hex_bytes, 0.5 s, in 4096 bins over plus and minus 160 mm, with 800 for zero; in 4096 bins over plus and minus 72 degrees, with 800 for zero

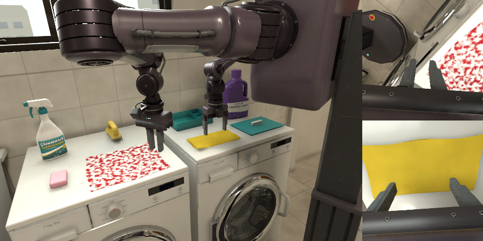R 141 426 976, 0 100 0, 90 0 43, 95. L -96 333 649, 0 100 0, -88 0 47, 22. Base. Camera 1335, -2 35 93, 100 5 0

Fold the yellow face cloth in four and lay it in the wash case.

7D87FD9D37F97FD801231800800800800800800CBF800800800
